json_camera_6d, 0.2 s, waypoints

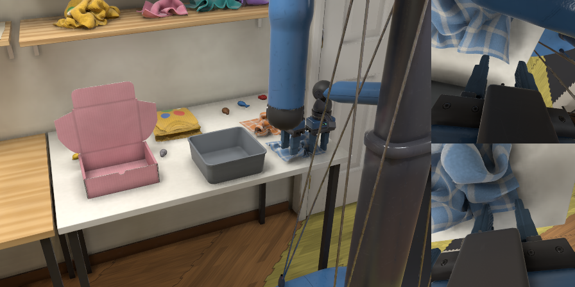R 378 15 1579, 3 88 48, 93 -20 31, 36. L 262 16 1515, 2 88 48, 45 41 -79, 43. Base. Camera 1584, -3 -88 -48
{"right": {"position": [0.378, 0.015, 1.579], "rotation": [-0.366, -0.436, 0.822, 0.930, -0.199, 0.308], "gripper": 0.036}, "left": {"position": [0.262, 0.016, 1.515], "rotation": [0.890, -0.234, 0.391, 0.455, 0.414, -0.788], "gripper": 0.043}, "base": [0.000, 0.000, 0.000]}

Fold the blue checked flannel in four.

{"right": {"position": [0.378, 0.017, 1.580], "rotation": [-0.367, -0.436, 0.822, 0.930, -0.199, 0.309], "gripper": 0.036}, "left": {"position": [0.263, 0.029, 1.523], "rotation": [0.894, -0.230, 0.384, 0.447, 0.416, -0.792], "gripper": 0.043}, "base": [0.000, 0.000, 0.000]}
